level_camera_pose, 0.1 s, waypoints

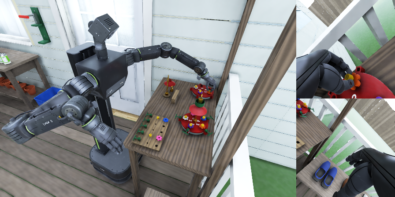R -149 525 369, 0 100 0, 95 0 -33, 81, tips 13 -10 103, 18 89 104, 3 90 105, -11 90 102, -24 88 86. L 479 696 979, 8 100 -3, -93 8 37, 9, tips 13 -28 104, 20 -50 105, 5 -50 105, -8 -36 47, -18 -35 43. Base. Camera 774, 0 62 78, 100 0 0
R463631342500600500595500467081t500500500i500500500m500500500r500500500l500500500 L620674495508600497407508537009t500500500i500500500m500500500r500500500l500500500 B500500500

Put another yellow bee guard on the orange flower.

L620676495507600498407508537000t501492498i499505498m500503499 B501499500
